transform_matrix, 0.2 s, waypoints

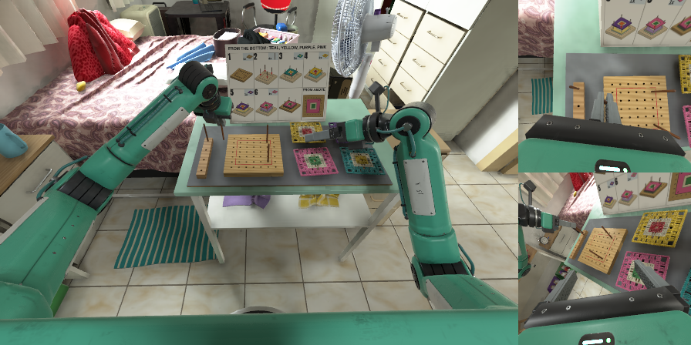R 589 -185 179, 48 66 -58, 54 -74 -41, 110. L 725 115 134, 45 -9 -89, -19 -98 0, 5. Base. Camera 133 -3 558, 65 -1 -76, -2 -100 0
right matrix: 0.697 0.537 0.476 0.589 0.117 -0.739 0.664 -0.185 0.708 -0.407 -0.578 0.179; gripper: 0.110
left matrix: 0.870 -0.193 0.454 0.725 -0.171 -0.981 -0.090 0.115 0.463 0.001 -0.886 0.134; gripper: 0.005
base: 0.000 0.000 0.000

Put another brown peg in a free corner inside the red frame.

right matrix: 0.696 0.538 0.475 0.588 0.118 -0.739 0.663 -0.185 0.708 -0.406 -0.578 0.179
left matrix: 0.854 -0.269 0.445 0.737 -0.239 -0.963 -0.125 0.072 0.462 0.000 -0.887 0.128; gripper: 0.000
